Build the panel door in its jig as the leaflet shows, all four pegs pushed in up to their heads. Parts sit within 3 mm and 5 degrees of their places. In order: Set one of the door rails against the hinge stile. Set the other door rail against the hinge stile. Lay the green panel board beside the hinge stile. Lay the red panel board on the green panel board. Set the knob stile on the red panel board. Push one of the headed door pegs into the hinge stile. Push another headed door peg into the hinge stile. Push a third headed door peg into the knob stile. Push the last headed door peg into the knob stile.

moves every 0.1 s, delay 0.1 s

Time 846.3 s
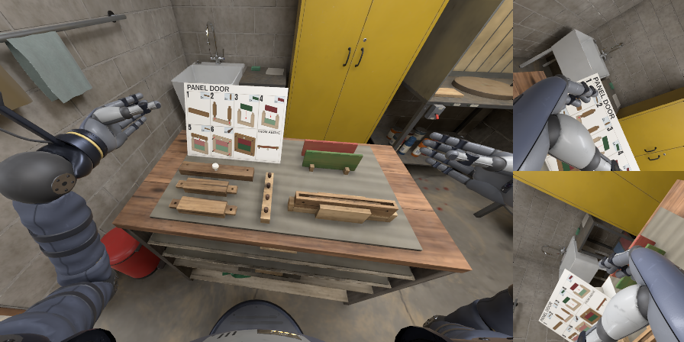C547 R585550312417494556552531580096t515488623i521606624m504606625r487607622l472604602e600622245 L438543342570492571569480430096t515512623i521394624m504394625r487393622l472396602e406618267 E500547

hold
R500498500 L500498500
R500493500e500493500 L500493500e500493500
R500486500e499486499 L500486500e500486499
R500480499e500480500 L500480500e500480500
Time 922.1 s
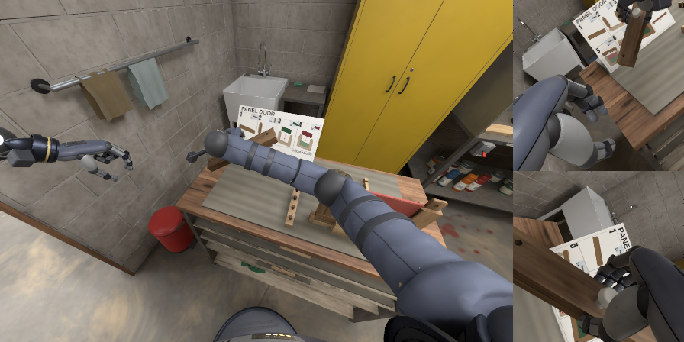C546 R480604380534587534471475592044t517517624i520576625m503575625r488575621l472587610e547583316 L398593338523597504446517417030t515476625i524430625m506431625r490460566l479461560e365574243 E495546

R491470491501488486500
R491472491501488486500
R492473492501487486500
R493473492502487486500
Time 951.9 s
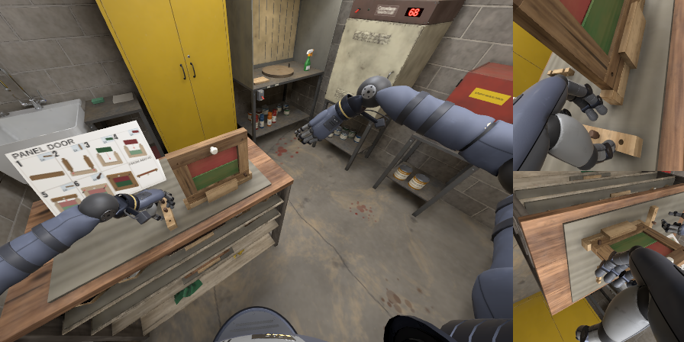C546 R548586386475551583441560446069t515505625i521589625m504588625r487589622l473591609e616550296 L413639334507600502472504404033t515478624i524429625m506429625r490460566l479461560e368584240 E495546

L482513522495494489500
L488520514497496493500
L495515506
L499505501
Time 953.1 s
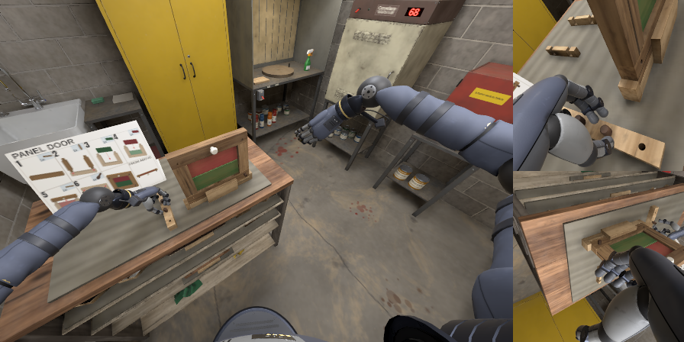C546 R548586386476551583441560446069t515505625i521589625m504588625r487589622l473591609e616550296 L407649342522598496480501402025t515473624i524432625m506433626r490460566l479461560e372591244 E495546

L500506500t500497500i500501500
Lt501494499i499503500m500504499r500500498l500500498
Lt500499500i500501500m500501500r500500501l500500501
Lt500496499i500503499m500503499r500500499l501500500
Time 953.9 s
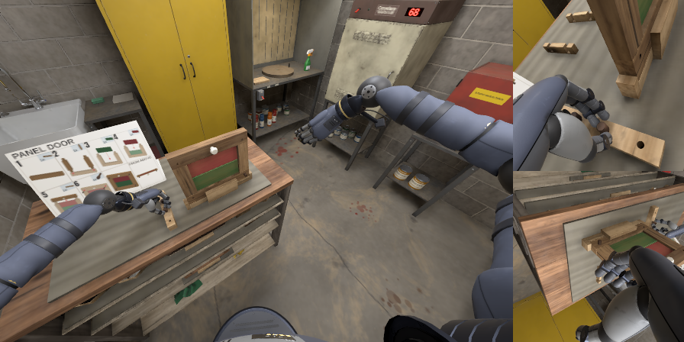C546 R548586386476551583441560446069t515505625i521589625m504588625r487589622l473591609e616550296 L407651342522598496480501402011t515466625i524439626m506440626r490460566l479461559e372592244 E495546

Lt500495500i500507500m500506500
Lt500499500i500507499m500501499
Lt500496499i500503499m500503499
L500500499t501491497i499503498m500504497r500500499l500500499
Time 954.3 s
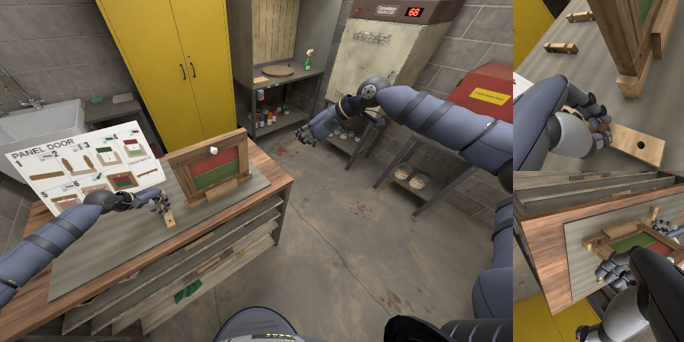C546 R548586386476551583441560446069t515505625i521589625m504588625r487589622l473591609e616550296 L407651342522598496480501402007t515466625i524444626m506443626r490460566l479461560e372592244 E495546

L500498499t501489497m500505498r500500497l501500497
L500488500i499504499
L501478500t501492497r500500497l501500497
L502472498500501501500i499505498m499506497r500500497l500500497
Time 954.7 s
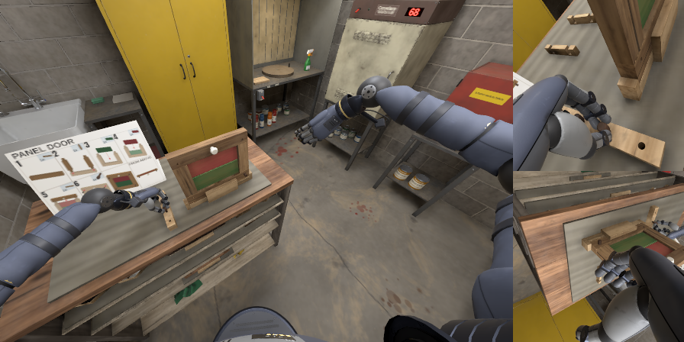C546 R548586386476551582441560446069t515505625i521589625m504588625r487589622l473591609e616550296 L407647342522598497480501402006t515464625i524444626m507442626r490460563l479461557e371590244 E495546

L503473496501502504500
L507480493503505508500t501491497r500500497l500500498
L510489489505508512500m500505498l500499498
L512496487505510514500i499503499r500499497
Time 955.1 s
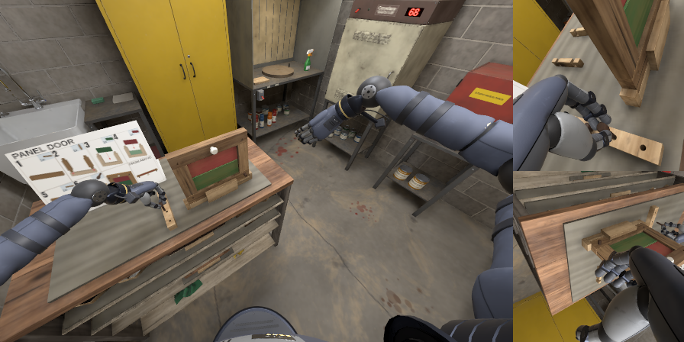C546 R548586386476551583441560446069t515505625i521589625m504588625r487589622l473591609e616550296 L409638339510600500473502404005t516464624i524444625m506443625r490460559l479460554e369585242 E495546

L512499487505510514500
L512500487505509514500t500492498l500499499
L512501487505509514500i499504499r499499499l500499499
L512502488505510514500
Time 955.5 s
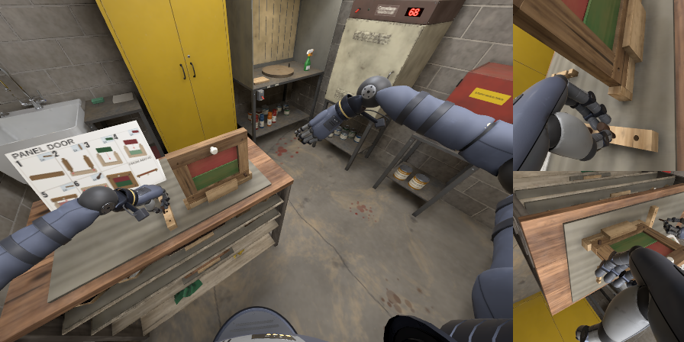C546 R548586386476551583441560446069t515505625i521589625m504588625r487589622l473591609e616550296 L413638334489599507459502409006t516464624i524444626m506443626r490459557l478459552e368584240 E495546

L512502490506510514500
L512502492506510514500
L513503493505510514500
L513503495505509515500
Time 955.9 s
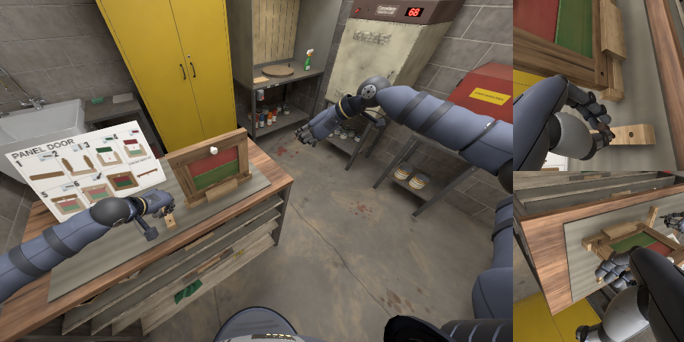C546 R548586386476551583441560446069t515505625i521589625m504588625r487589622l473591609e616550296 L418639331470593519446499416005t516464624i524444626m506443626r490458557l478459552e369586240 E495546

L513504496505509515500
L513504497506509514500
L513505498506510514500
L513505499505510514500
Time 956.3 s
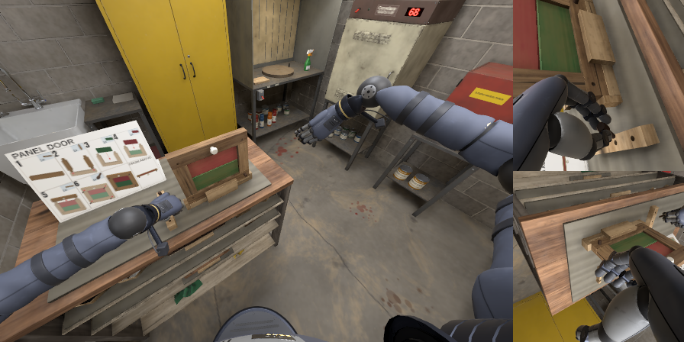C546 R548586386476551582441560446069t515505625i521589625m504588625r487589622l473591609e616550296 L422640330455584530437494423005t516464624i524444626m506443626r490458557l478459552e371590241 E495546

L513505501505509514500
L513506502506509514500
L514507502506510514500
L514507503505510515500
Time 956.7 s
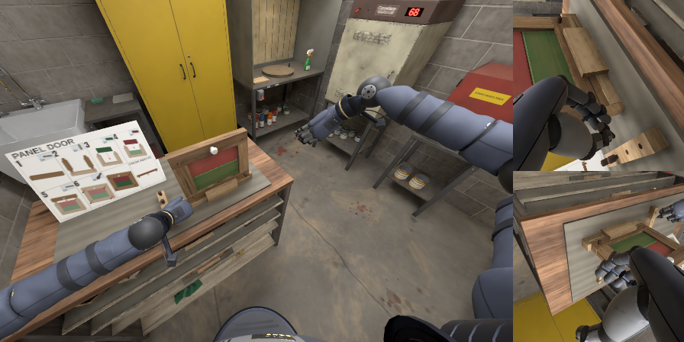C546 R548586386476551582441560446069t515505625i521589625m504588625r487589622l473591609e616550296 L428642331443568546427484433005t516464624i524444626m506443626r490458557l478459552e376598244 E495546

L513507504505509515500
L513507505506509514500
L513508505506510514500
L513508504505510514500
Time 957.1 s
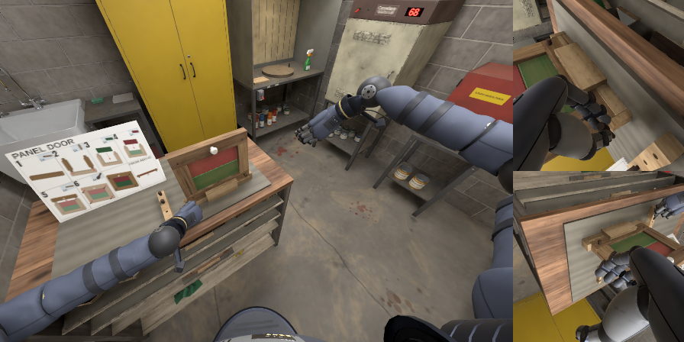C546 R548586386476551583441560446069t515505625i521589625m504588625r487589622l473591609e616550296 L433644334437552558424474441005t516464624i524444626m506443626r490458557l478459552e380603246 E495546

L512507505505509514500
L512507505506509514500
L513508505506510514500
L512508505505510514500
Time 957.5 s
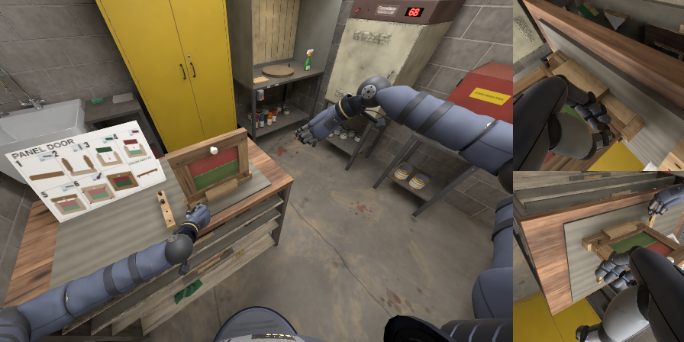C546 R548586386476551583441560446069t515505625i521589625m504588625r487589622l473591609e616550296 L439647337438531572423460450005t516464624i524444626m506443626r490458557l478459552e386608249 E495546

L510507506505509513500e506504508
L504505510504507510500
L498503513502504506500
L497502508501502503500
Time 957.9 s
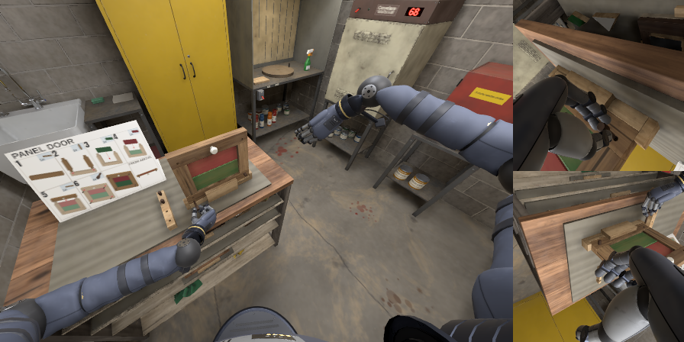C546 R548586386476551583441560446069t515505625i521589625m504588625r487589622l473591609e616550296 L442649341442517579425450456005t516464624i524444626m506443626r490458557l478459552e387609252 E495546

L499501502
hold
hold
L499499501t499492498r500499499
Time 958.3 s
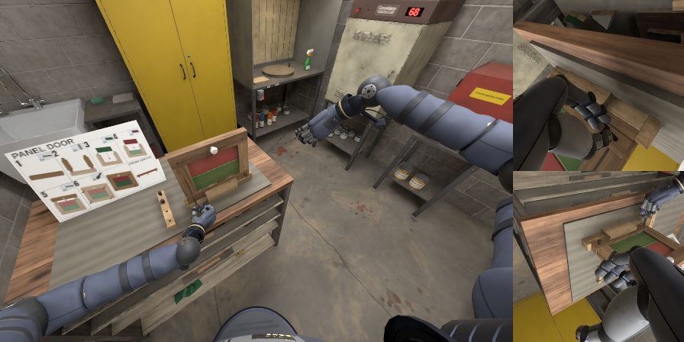C546 R548586386476551583441560446069t515505625i521589625m504588625r487589622l473591609e616550296 L441649342442516580425450456005t516464624i524444626m506443626r490458557l478459552e387609252 E495546

L498499502
L498499503
L499500502
L499500502
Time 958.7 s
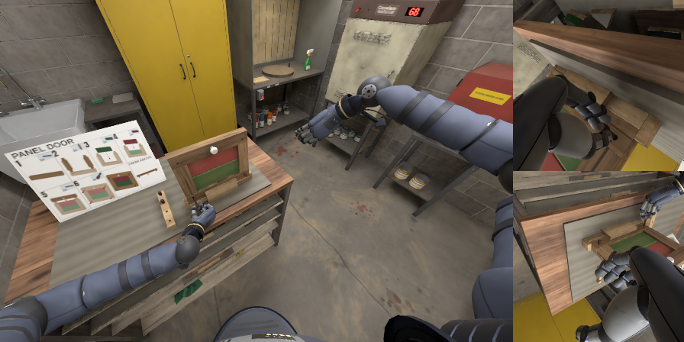C546 R548586386476551583441560446069t515505625i521589625m504588625r487589622l473591609e616550296 L441649343442516580425450456005t515464625i524444626m506443626r490458556l478459552e387608252 E495546

L499500502
L498500502
L498500502
L498499502
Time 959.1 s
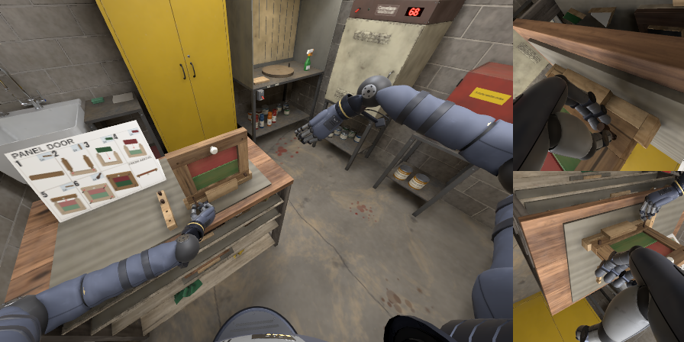C546 R548586386475551583441560446069t515505625i521589625m504588625r487589622l473591609e616550296 L440649344442516580425450456005t515464625i524444626m506443626r490458556l478459552e387608253 E495546

L498499503
hold
hold
hold
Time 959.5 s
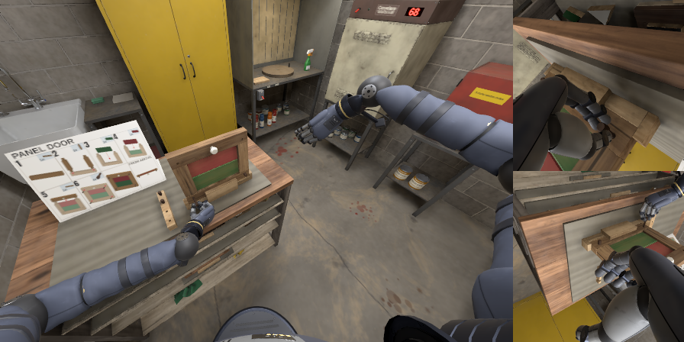C546 R548586386476551583441560446069t515505625i521589625m504588625r487589622l473591609e616550296 L440649345442516580425450456005t515464625i524444626m506443626r490458556l478459552e387608253 E495546

L500500501501499500500
L499500503501497500500
L498500504
L497500505
L496500507
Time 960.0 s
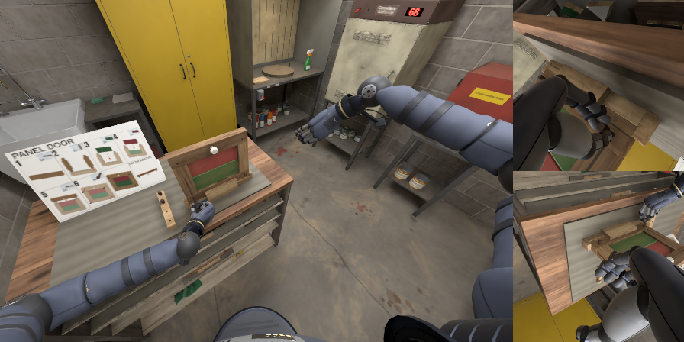C546 R548586386476551583441560446069t515505625i521589625m504588625r487589622l473591609e616550296 L439649346440516578427450454005t515464625i524444626m506443626r490458556l478459552e388608254 E495546

L494500508
L494500508
L495500508
L495500508
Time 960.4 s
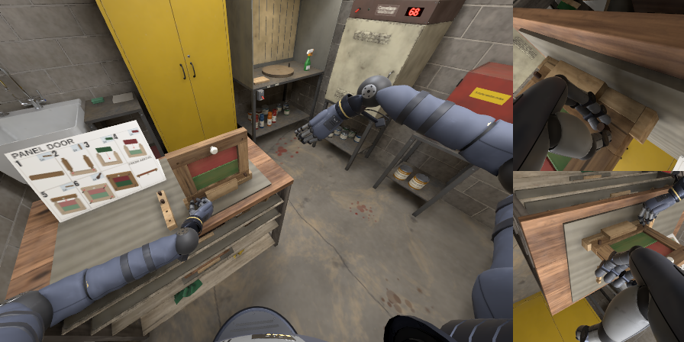C546 R548586386476551583441560446069t515505625i521589625m504588625r487589622l473591609e616550296 L437649349440516578427450454005t515464625i524444626m506443626r490458556l478459552e388608255 E495546

L496500507
hold
Lt500490497
L498499502t500489496l500499499
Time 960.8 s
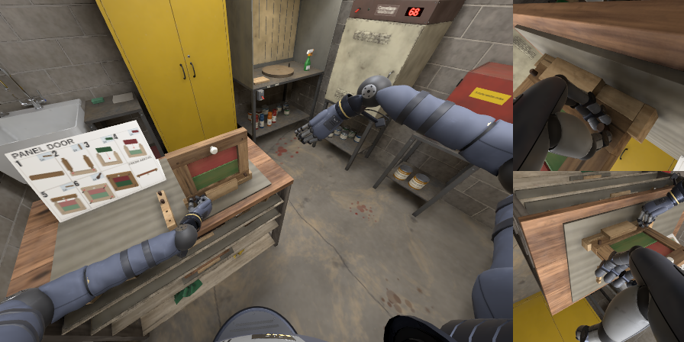C546 R548586386475551583441560446069t515505625i521589625m504588625r487589622l473591609e616550297 L435649351440516578426450454005t515464625i524444626m506443626r490458556l478459552e387607256 E495546

Lt501488496m500506498
Lt500491497m500505498
Lt500497499i500501499m500502499l500501500
Lt500501500i500499500m500499500l500501501
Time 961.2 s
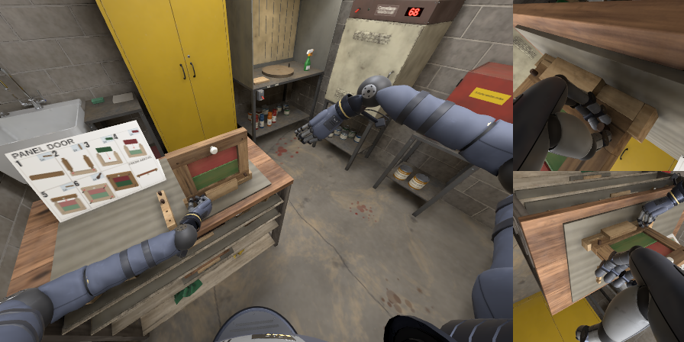C546 R548586386475551583441560446069t515505625i521589625m504588625r487589622l473591609e616550297 L435649351440516579426450454005t515464624i524444626m506443626r490458556l478458551e387607256 E495546

Lt500502500i500498500m500498500
Lt500503500i500497500m500496500
Lt500504500i500496500m500495501
L499500501t500511500i500488500m500486501r500501504l501501503
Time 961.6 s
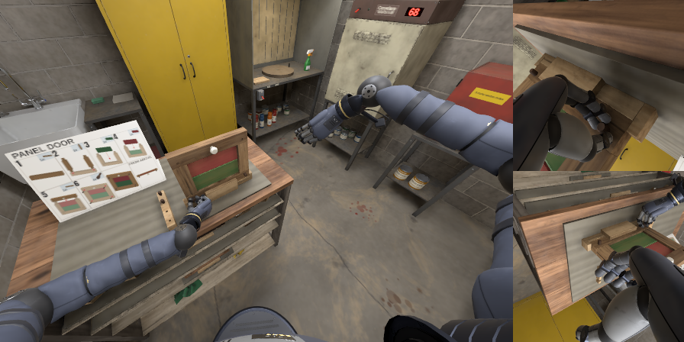C546 R548586386476551583441560446069t515505625i521589625m504588625r487589622l473591609e616550296 L435649352440516578426450454010t515467624i524442625m506442624r490458556l478459552e387607256 E495546

Lt500513500i500490500m500485501
Lt500511500m500486501r500501507
Lt500507500m500491501r500501505l501502503
Lr500501505l501502503
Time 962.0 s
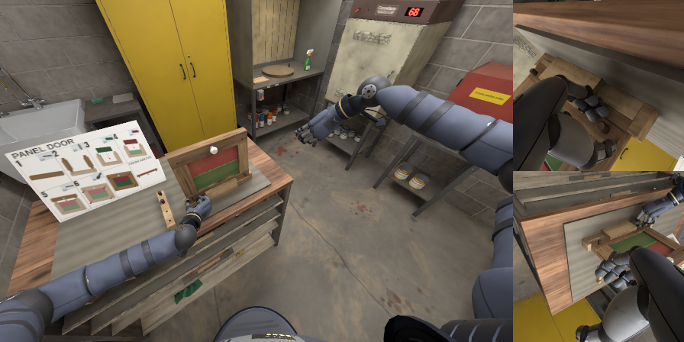C546 R548586386475551583441560446069t515505625i521589625m504588625r487589622l473591609e616550296 L435649352440516578426450454034t515479624i524431625m506428625r490459562l478460555e387607256 E495546

Lt500499500m500499501l500501504
Lt500494500i500502500m500501500
Lt500489498i499504499m500503499r500500499l500499500
Lt500490498m500503499r500500497l501499498
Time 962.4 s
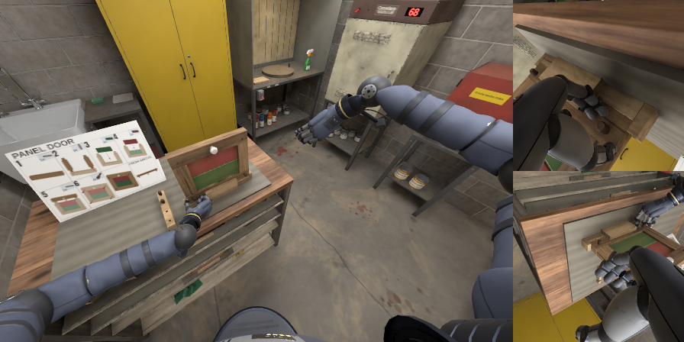C546 R548586386475551583441560446069t515505625i521589625m504588625r487589622l473591609e616550297 L435649352440516579426451454035t515479624i524431625m506427625r490460566l478462559e387607256 E495546

L499500500t500493499m500503500r500500498
L501500497t500499500i500499500
L504500493t500505502i501496501m500500501r500500501l500500501
L508500488t500508502i501494501r500500502l500500502
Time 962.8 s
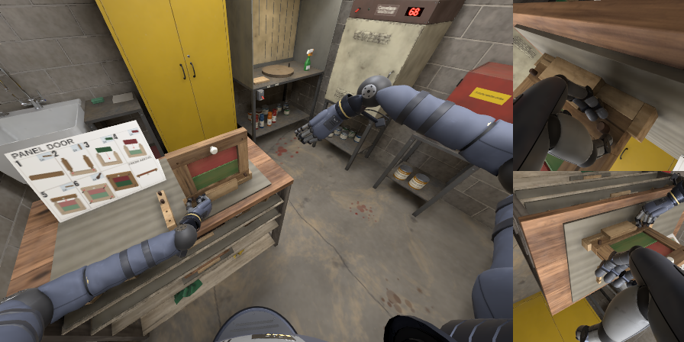C546 R548586386476551583441560446069t515505625i521589625m504588625r487589622l473591609e616550296 L435649351440516578427450454022t515469623i523434625m506430625r490460564l479461557e387607255 E495546

L510500484t500507501r500500502
L510498479499498497500i500498500l500500502
L507496477498496494500r500500501
L498494480496493490500
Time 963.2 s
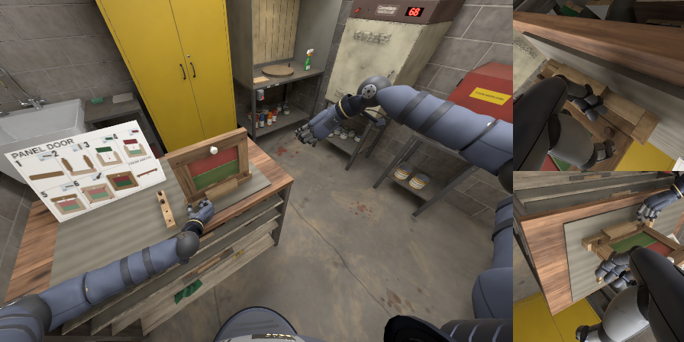C546 R548586386475551582441560446069t515505625i521589625m504588625r487589622l473591609e616550296 L439648343439518577426452453033t515477624i524429625m506429625r490460566l478461559e387609251 E495546

L490492486495491487500e490492493
L485491490495490485500e488488494
L484491492495490485500
L485491491494490485500
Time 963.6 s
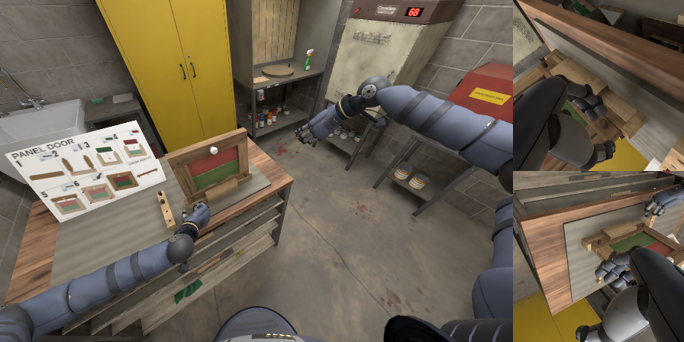C546 R548586386475551583441560446069t515505625i521589625m504588625r487589622l473591609e616550296 L436646337435534568424462447033t515478624i524429625m506429625r490460566l478461560e384606249 E495546

L485491491494490485500
L484491493494490485500
L484492494494490485500
L484493496495490485500
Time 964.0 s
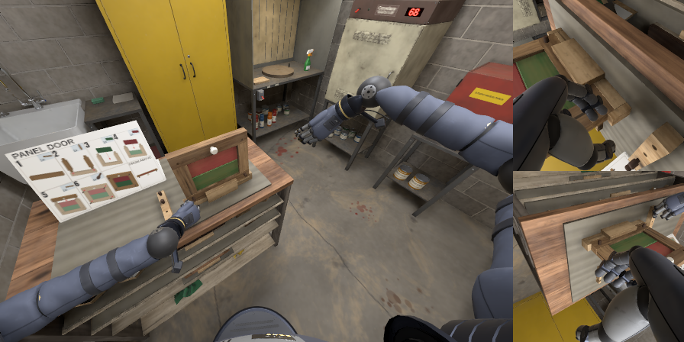C546 R548586386475551583441560446069t515505625i521589625m504588625r487589622l473591609e616550296 L428643333437557553426476437033t515478624i524429625m506429625r490460566l478461560e377599245 E495546

L484493498495490485500
L485493500494491485500
L485493502494491485500
L484495504495490485500
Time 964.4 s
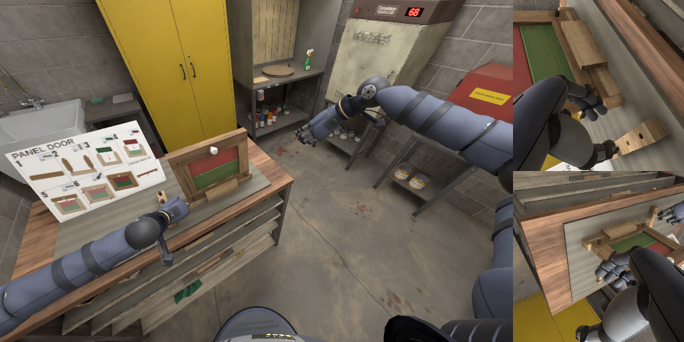C546 R548586386475551583441560446069t515505625i521589625m504588625r487589622l473591609e616550296 L423641331444572541431486430033t515478624i524429625m506429625r490460566l478461560e373594243 E495546

L484496505495490485500
L485496507494490485500
L485496510494490485500
L486497512495491485500
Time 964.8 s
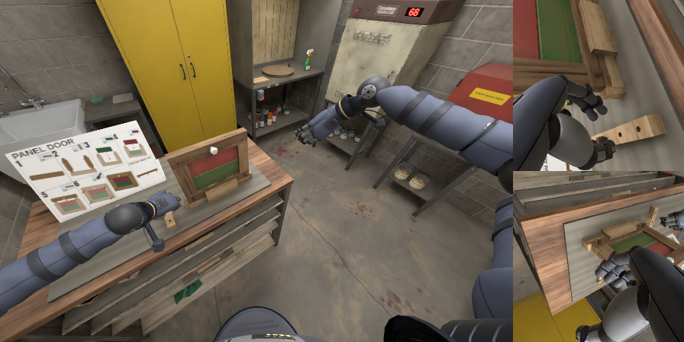C546 R548586386475551583441560446069t515505625i521589625m504588625r487589622l473591609e616550296 L416639333457586526440494420033t515478624i524429625m506429625r490460566l478461560e370588241 E495546

L486497513495491485500
L486498514495490485500
L486499516494490485500
L486500517494491485500
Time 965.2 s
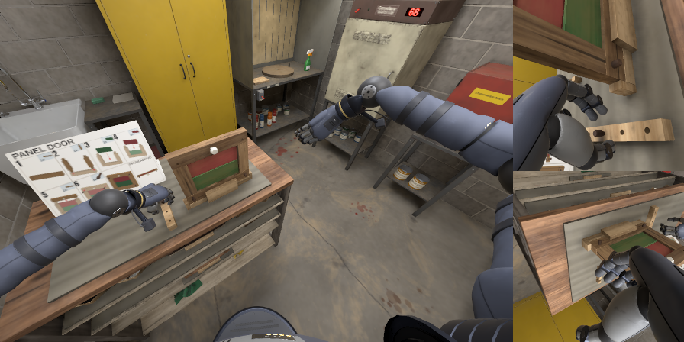C546 R548586386476551583441560446069t515505625i521589625m504588625r487589622l473591609e616550296 L410639339478597512453501412033t515478624i524429625m506429625r490460566l478461560e369586243 E495546

L485499517495491485500
L486500517495490485500
L486500517495490485500
L486501516495490485500
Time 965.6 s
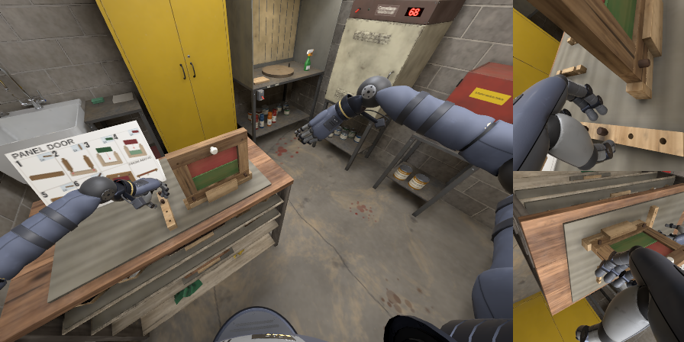C546 R548586386476551583441560446069t515505625i521589625m504588625r487589622l473591609e616550296 L405639346500600502467502406033t515478624i524429625m506429625r490460566l478461560e371587248 E495546

L486504516495491486500
L489513513495493489500
L492519509497494492500
L496514504499497496500
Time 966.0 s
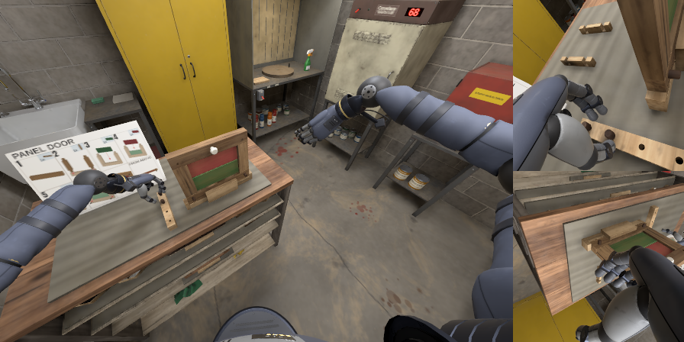C546 R548586386476551583441560446069t515505625i521589625m504588625r487589622l473591609e616550296 L400642352520598496479500402033t515478624i524429625m506429625r490460566l478461560e374591252 E495546

L499505501500499499500
hold
hold
L500504500t500496500i500504500m500504500
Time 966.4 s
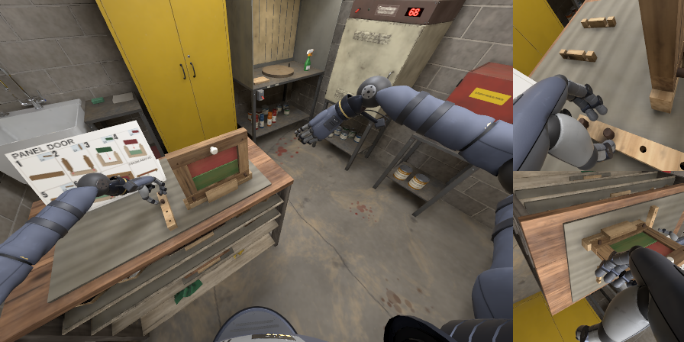C546 R548586386476551583441560446069t515505625i521589625m504588625r487589622l473591609e616550296 L400645353522597496481501402033t515478624i524429625m506429625r490460566l478461560e375592253 E495546

L499509500t500495500i500505500m500505500
L500510500t500495500i500505500m500505500
L500509500t500498500i500501500m500501500
L500510499t500494499i500503499m500503499r500500498l501500499
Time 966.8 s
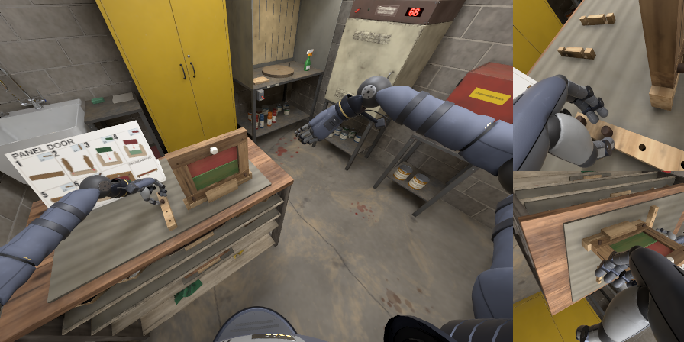C546 R548586386476551582441560446069t515505625i521589625m504588625r487589622l473591609e616550296 L400648353522597496481500402024t515473624i524434625m506434625r490460566l478461560e376593252 E495546

L500509499t500499500i500501500m500501500r500500499l501500500
L500506500t500496499i500503499m500503499r500500499l500500499
Lt500499500i499500500m500500501r500500501l500500501
Lt500501500i500499500
